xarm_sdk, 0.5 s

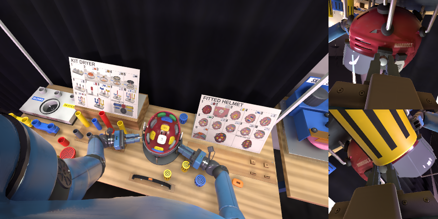R 426 4 129, 36 93 -6, -83 35 45, 17. L 422 254 139, 38 -93 -5, 93 38 1, 16. Base. Head 14 56. Camera 99 19 971, 54 14 -83, 25 -97 0
right.set_servo_cartesian([426.3, 4.2, 129.5, 97.6, 63.3, 165.7])
right.set_gripper_position(156)
left.set_servo_cartesian([422.1, 254.2, 139.1, 168.9, 87.0, 101.0])
left.set_gripper_position(145)
base.move(0.0, 0.0, 0.0)
head.move(14.3, 55.9)

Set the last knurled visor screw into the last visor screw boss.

right.set_servo_cartesian([426.2, 4.2, 129.7, 97.5, 63.3, 165.9])
right.set_gripper_position(0)
left.set_servo_cartesian([425.8, 244.6, 137.8, 108.3, 80.2, 39.9])
left.set_gripper_position(0)
base.move(0.0, -0.1, 0.0)
